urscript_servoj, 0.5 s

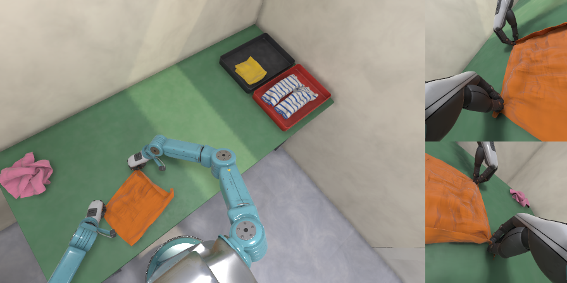R joints 62 32 -75 68 89 -44 -39, 555 -144 815, 0 0 -100, 47 88 1, 0, tips 16 42 124, 21 57 125, 4 50 126. L joints 44 33 -67 101 24 -57 39, 479 85 816, 3 -2 -100, -88 47 -3, 0, tips 15 -45 125, 21 -53 126, 4 -45 125. Torso joints 335. Base. Camera 169 -84 1939, 23 -34 -91, -63 -76 13
servoj([1.0882, 0.5570, -1.3168, 1.1802, 1.5447, -0.7667, -0.6872]) # right
rq_move(255) # right
set_thumb([0.016, 0.042, 0.124]) # right
set_index([0.021, 0.057, 0.125]) # right
set_middle([0.004, 0.050, 0.126]) # right
servoj([0.7739, 0.5724, -1.1712, 1.7683, 0.4249, -0.9917, 0.6881]) # left
rq_move(255) # left
set_thumb([0.015, -0.045, 0.125]) # left
set_index([0.021, -0.053, 0.126]) # left
set_middle([0.004, -0.045, 0.125]) # left
set_torso([0.335])
set_base([0.000, 0.000, 0.0000])

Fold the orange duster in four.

servoj([1.1063, 0.5724, -1.3316, 1.2085, 1.5412, -0.7719, -0.6589]) # right
set_thumb([0.016, 0.053, 0.120]) # right
set_index([0.020, 0.051, 0.123]) # right
set_middle([0.005, 0.044, 0.123]) # right
servoj([0.7816, 0.5780, -1.1674, 1.7885, 0.4349, -1.0175, 0.6885]) # left
set_thumb([0.016, -0.057, 0.121]) # left
set_index([0.020, -0.043, 0.122]) # left
set_middle([0.005, -0.043, 0.124]) # left
